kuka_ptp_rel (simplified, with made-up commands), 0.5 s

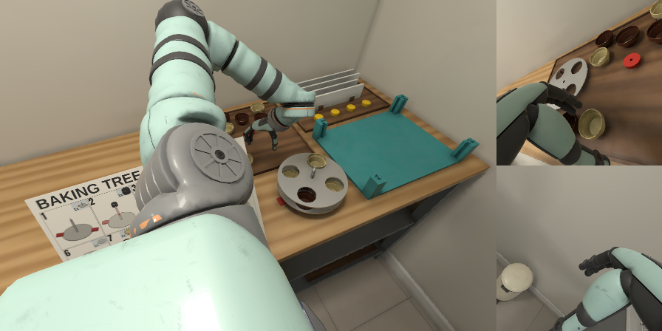R joints 6 90 26 91 -121 99 153, 402 -541 383, 0 0 -100, 100 0 0, 81, tips 13 -10 103, 18 89 104, 3 90 105. L joints 59 99 -90 111 -138 105 -52, 265 543 110, 1 0 -100, 66 -75 0, 68, tips 13 1 105, 18 -80 106, 4 -80 105. Torso joints 361. Base. Head 67 48. Camera 36 72 609, 23 61 -75, 92 -39 -3

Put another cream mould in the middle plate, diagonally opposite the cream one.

R: PTP_REL {A1 -0.04, A2 -0.02, A3 0.04, A4 -0.03, A5 0.00, A6 0.00, A7 -0.05}
L: PTP_REL {A1 -8.50, A2 0.80, A3 -2.58, A4 -1.01, A5 1.58, A6 -12.41, A7 7.97}
L: GRIP(68.5)
